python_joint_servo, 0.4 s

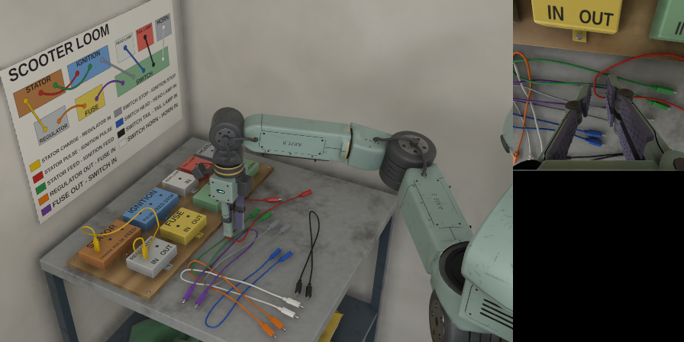R joints 50 100 -83 87 -81 97 21, 784 -63 46, 0 0 -100, 28 -96 0, 20. Torso joints 579. Base. Camera 67 708 892, 53 -64 -56, -77 -64 -1
arm.servo_j([0.881, 1.742, -1.457, 1.511, -1.408, 1.692, 0.364])
arm.gripper.move(0.020)
torso.move(0.579)
base.move(0.000, 0.000, 0.000)

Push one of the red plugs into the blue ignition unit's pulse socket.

arm.servo_j([0.883, 1.766, -1.437, 1.494, -1.386, 1.718, 0.352])
